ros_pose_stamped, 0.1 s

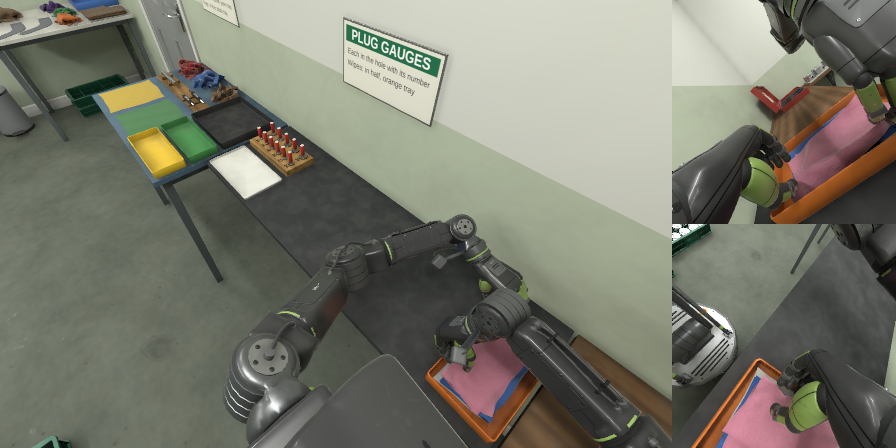R 392 55 68, -1 -46 -89, -1 89 -46, 27, tips 15 27 124, 21 67 125, 4 71 126, -12 67 122, -28 68 110. L 571 61 68, 0 -46 -89, 4 89 -46, 24, tips 15 -27 124, 21 -66 125, 4 -66 125, -13 -67 122, -28 -68 110. Base. Camera 47 41 794, 41 51 -75, 77 -64 -1
right_pose: {position: {x: 0.3915, y: 0.0554, z: 0.0684}, orientation: {x: 0.003, y: -0.972, z: 0.234, w: 0.006}}
right_gripper: {position: 0.0268}
right_thumb: {thumb_x: 0.0148, thumb_y: 0.0269, thumb_z: 0.1244}
right_index: {index_x: 0.0209, index_y: 0.0665, index_z: 0.1251}
right_middle: {middle_x: 0.0041, middle_y: 0.0708, middle_z: 0.1261}
right_ring: {ring_x: -0.0125, ring_y: 0.0667, ring_z: 0.1217}
right_little: {little_x: -0.0277, little_y: 0.0685, little_z: 0.1096}
left_pose: {position: {x: 0.5714, y: 0.0605, z: 0.0683}, orientation: {x: 0.022, y: 0.972, z: -0.236, w: 0.004}}
left_gripper: {position: 0.0244}
left_thumb: {thumb_x: 0.0153, thumb_y: -0.0269, thumb_z: 0.1241}
left_index: {index_x: 0.0207, index_y: -0.0664, index_z: 0.1250}
left_middle: {middle_x: 0.0038, middle_y: -0.0663, middle_z: 0.1250}
left_ring: {ring_x: -0.0127, ring_y: -0.0668, ring_z: 0.1217}
left_little: {little_x: -0.0278, little_y: -0.0684, little_z: 0.1095}
base: {forward: 0.0000, left: 0.0000, turn_left: 0.000}

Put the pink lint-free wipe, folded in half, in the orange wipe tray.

right_pose: {position: {x: 0.3915, y: 0.0603, z: 0.0798}, orientation: {x: 0.004, y: -0.981, z: 0.193, w: 0.006}}
right_gripper: {position: 0.0283}
right_thumb: {thumb_x: 0.0148, thumb_y: 0.0239, thumb_z: 0.1244}
right_index: {index_x: 0.0209, index_y: 0.0695, index_z: 0.1251}
right_middle: {middle_x: 0.0041, middle_y: 0.0698, middle_z: 0.1251}
right_ring: {ring_x: -0.0125, ring_y: 0.0697, ring_z: 0.1217}
right_little: {little_x: -0.0277, little_y: 0.0715, little_z: 0.1096}
left_pose: {position: {x: 0.5717, y: 0.0653, z: 0.0795}, orientation: {x: 0.018, y: 0.981, z: -0.194, w: 0.004}}
left_gripper: {position: 0.0278}
left_thumb: {thumb_x: 0.0153, thumb_y: -0.0239, thumb_z: 0.1241}
left_index: {index_x: 0.0207, index_y: -0.0694, index_z: 0.1250}
left_middle: {middle_x: 0.0038, middle_y: -0.0693, middle_z: 0.1250}
left_ring: {ring_x: -0.0126, ring_y: -0.0698, ring_z: 0.1217}
left_little: {little_x: -0.0278, little_y: -0.0714, little_z: 0.1095}
base: {forward: 0.0000, left: 0.0001, turn_left: -0.001}
